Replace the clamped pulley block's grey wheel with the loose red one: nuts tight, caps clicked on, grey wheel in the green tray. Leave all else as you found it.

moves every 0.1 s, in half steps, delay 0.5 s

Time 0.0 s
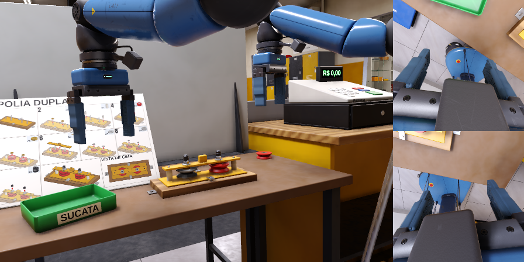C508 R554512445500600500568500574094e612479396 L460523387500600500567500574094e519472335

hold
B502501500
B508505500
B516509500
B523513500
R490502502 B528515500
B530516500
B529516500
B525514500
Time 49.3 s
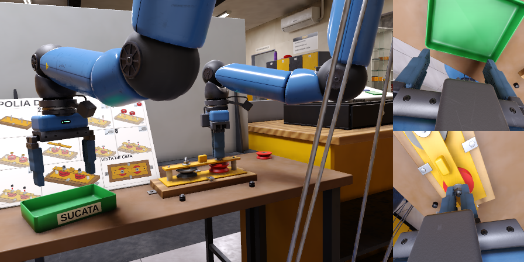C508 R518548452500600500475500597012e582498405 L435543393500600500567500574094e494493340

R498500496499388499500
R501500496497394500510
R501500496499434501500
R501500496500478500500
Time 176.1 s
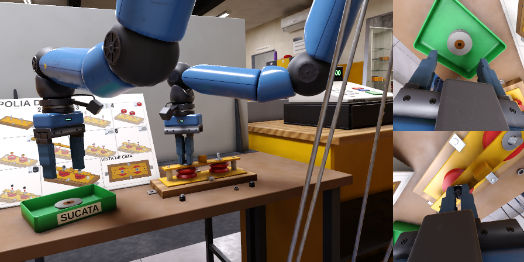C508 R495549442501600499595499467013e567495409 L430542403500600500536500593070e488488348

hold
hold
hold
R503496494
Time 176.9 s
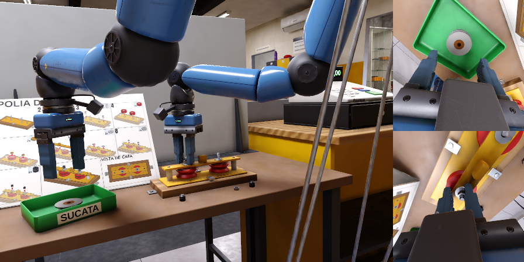C508 R494549443500600500591500458023e567495409 L430542403500600500536500593070e488488348

R500500500500392500500
R500500500500390500500
R500500500500390500500
R500498500500390500500
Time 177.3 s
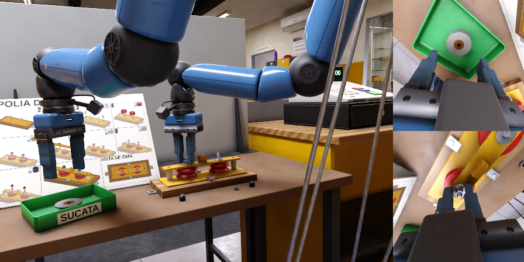C508 R494548442500600500596500473023e567495409 L430543403500600500536500593070e488488348

R500498500500392500500
R500500500500392500500
R500500500500390500500
R500500500500390500500
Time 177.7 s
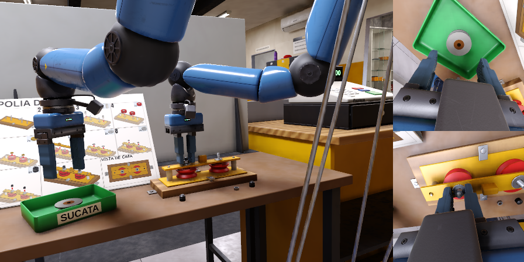C508 R495548442499600500585500552023e568495409 L430543403500600500536500593070e488488348

R501500499500392500500
R501498499501392501500
R500498500501390501500
R500500500500390500500
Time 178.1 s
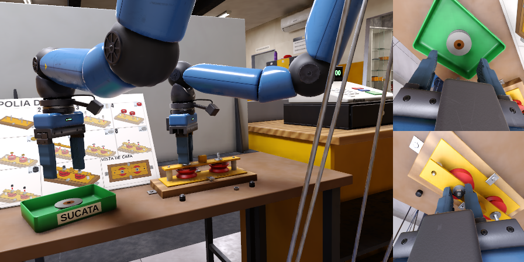C508 R495548442499600500518501598023e567495409 L430543403500600500536500593070e488488348

R500500500500390500500
R500500500500392500500
R500500500500392500500
R501500499500390500500
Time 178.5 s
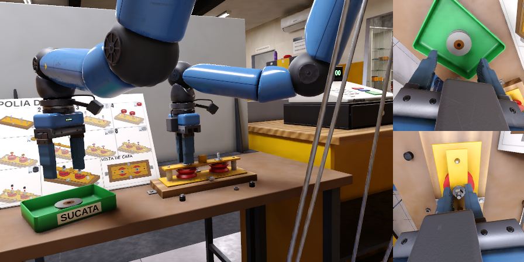C508 R495548442499600499439500579023e567495409 L430543403500600500536500593070e488488348

R501498499500398500500
R500498500500438500500
R500500500501478501500
hold
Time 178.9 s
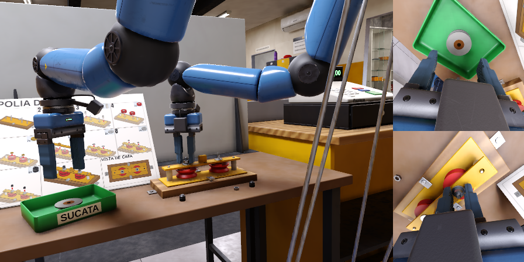C508 R494548442500600499400500507023e567495409 L430543403500600500536500593070e488488348

hold
R500498500500502500477
hold
hold
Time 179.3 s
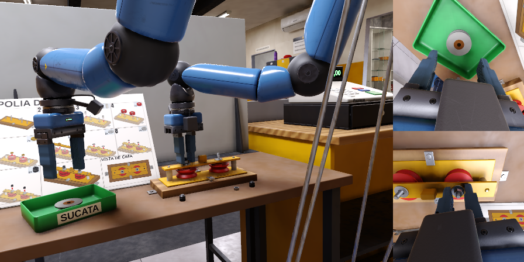C508 R495548442501600499418500442023e567495409 L430543403500600500536500593070e488488348

hold
R500500500
hold
hold
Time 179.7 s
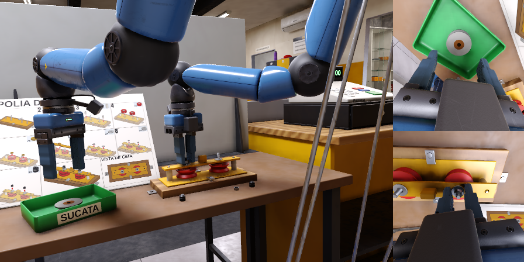C508 R495548442500600500419500441023e567495409 L430543403500600500536500593070e488488348

hold
R500500500500508500500
R500500500500548500500
R500500500500590500500
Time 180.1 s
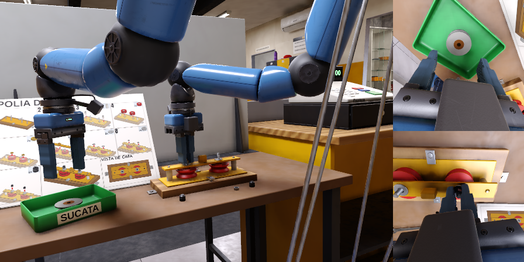C508 R495548442500600500419500441013e567495409 L430542403500600500536500593070e488488348

R500500500500610500500
R499500499499614501500
R499500499500612500500
R500500500500612500500
R500500500500614500500
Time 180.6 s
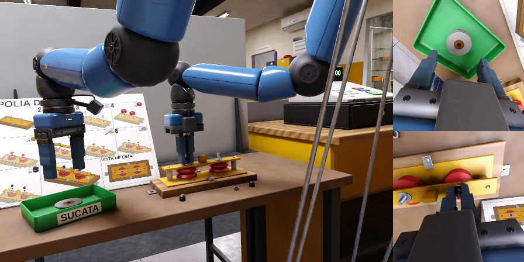C508 R495548442500600500407500464013e567495409 L430543403500600500536500593070e488488348

R500500500500614500500
R500500500500614500500
R500500500500614500500
R500500500500614500500
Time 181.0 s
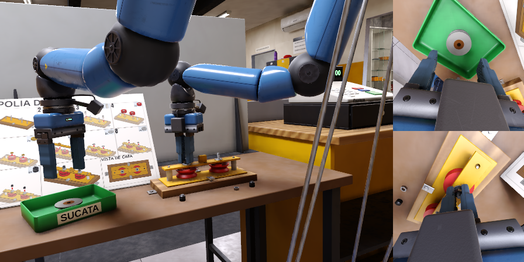C508 R495548442500600500412500547013e567495409 L430542403500600500536500593070e488488348

R500500500500612500500
R500500500500612500500
R500500500500614500500
R500500500500614500500
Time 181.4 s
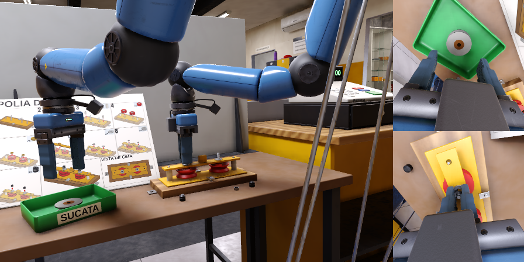C508 R495548442500600500480500598013e567495409 L430543403500600500536500593070e488488348

R500500500500614500500
R500500500500614500500
R500500500500612500500
R500500500500612500500
